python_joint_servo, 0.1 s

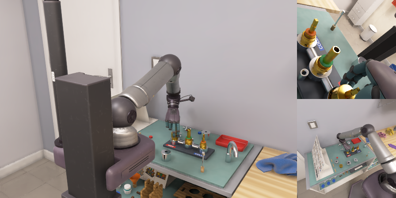R joints 0 71 26 59 148 -93 -3, 562 60 83, 0 -1 -100, -86 -51 1, 33, tips 8 21 124, 25 68 125, 6 71 125, -10 43 56, -22 42 51. Torso joints 738. Base. Camera -608 -609 724, 77 56 -32, 58 -81 -1
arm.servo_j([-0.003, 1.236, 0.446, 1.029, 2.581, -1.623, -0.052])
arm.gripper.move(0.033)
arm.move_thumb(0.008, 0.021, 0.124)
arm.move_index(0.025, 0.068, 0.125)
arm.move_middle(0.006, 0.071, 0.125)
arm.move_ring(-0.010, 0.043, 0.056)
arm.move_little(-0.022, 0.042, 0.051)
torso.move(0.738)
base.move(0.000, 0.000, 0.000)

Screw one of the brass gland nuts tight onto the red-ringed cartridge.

arm.servo_j([0.000, 1.235, 0.451, 1.030, 2.589, -1.621, -0.047])
arm.gripper.move(0.018)
arm.move_thumb(0.015, 0.038, 0.121)
arm.move_index(0.023, 0.062, 0.124)
arm.move_middle(0.006, 0.063, 0.123)
arm.move_ring(-0.010, 0.044, 0.055)
